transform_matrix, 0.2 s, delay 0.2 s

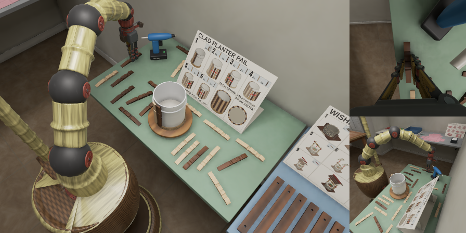R 623 428 22, 0 -1 -100, 0 -100 1, 18. Base. Camera 23 -472 1001, 40 38 -83, 69 -72 0
matrix: 1.000 0.001 -0.001 0.623 0.001 -1.000 -0.007 0.428 -0.001 0.007 -1.000 0.022; gripper: 0.018
base: 0.000 0.000 0.000

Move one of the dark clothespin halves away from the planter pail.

matrix: 1.000 -0.004 0.000 0.623 -0.004 -1.000 -0.006 0.428 0.000 0.006 -1.000 0.022; gripper: 0.032
